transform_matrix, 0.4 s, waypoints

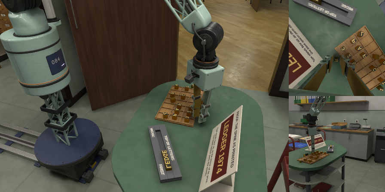R 971 -123 45, 0 0 -100, -70 71 0, 30. Camera 1049 -858 647, -33 75 -57, 93 37 -6
matrix: -0.711 -0.703 -0.001 0.971 -0.703 0.711 0.004 -0.123 -0.002 0.004 -1.000 0.045; gripper: 0.030

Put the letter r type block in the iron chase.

matrix: -0.711 -0.703 0.000 0.971 -0.703 0.711 0.004 -0.123 -0.003 0.003 -1.000 0.039; gripper: 0.000
